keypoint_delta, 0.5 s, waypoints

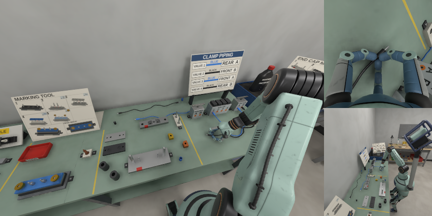R 341 666 400, -54 84 7, -32 -29 90, 7, tips 0 -12 132, 10 6 130, -9 6 133. Base. Head -15 45. Camera 673, 0 71 71, 100 0 0

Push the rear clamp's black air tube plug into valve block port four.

R499474500499498506503502494t500505497i494497498m507495494 B500500501 E502496
